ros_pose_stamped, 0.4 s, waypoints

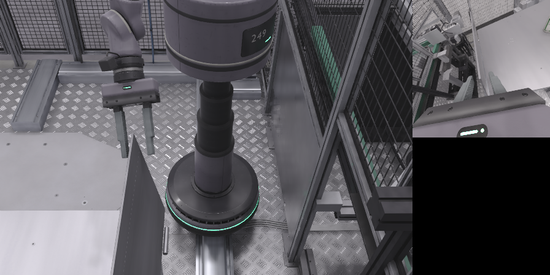R 275 -544 240, 61 -43 -67, -69 -71 -17, 42. Camera 779 -869 898, -47 50 -73, 72 70 1
pose: {position: {x: 0.2754, y: -0.5441, z: 0.2398}, orientation: {x: 0.834, y: -0.374, z: 0.399, w: 0.079}}
gripper: {position: 0.0421}

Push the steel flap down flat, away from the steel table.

pose: {position: {x: 0.2952, y: -0.5237, z: 0.2445}, orientation: {x: 0.858, y: -0.312, z: 0.392, w: 0.112}}
gripper: {position: 0.0219}
